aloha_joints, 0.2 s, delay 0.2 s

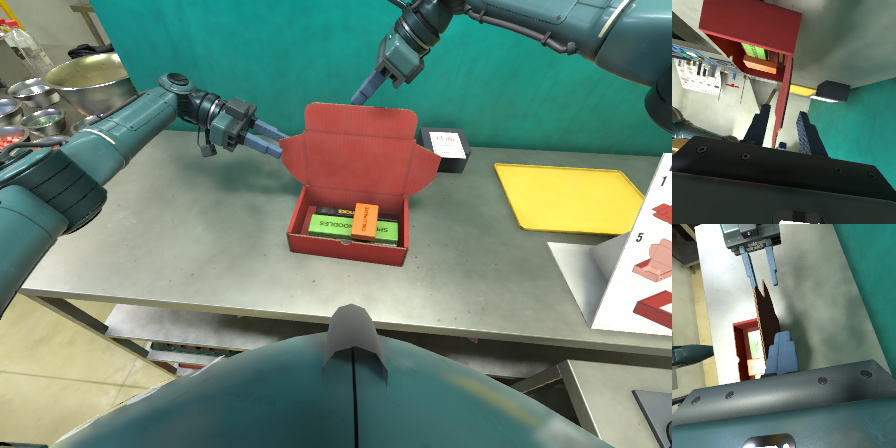R joints 103 16 -100 53 -49 68 -52, 615 -14 260, 7 58 -81, 99 -12 1, 0. L joints 74 25 -67 34 134 -90 -93, 604 144 165, -12 -90 -42, 99 -13 -1, 38. Torso joints 393. Base. Head 3 49. Camera 107 4 498, 65 3 -76, 5 -100 0
[1.290, 0.445, -1.162, 0.597, 2.332, -1.567, -1.616, 0.34, 1.792, 0.285, -1.743, 0.932, -0.858, 1.189, -0.908, 0.00, 0.393, 0.000, 0.000, 0.000, 0.047, 0.858]

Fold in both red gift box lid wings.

[1.228, 0.412, -1.149, 0.703, 2.299, -1.445, -1.575, 0.15, 1.802, 0.315, -1.747, 1.002, -0.866, 1.166, -0.875, 0.00, 0.393, 0.000, 0.000, 0.000, 0.048, 0.858]
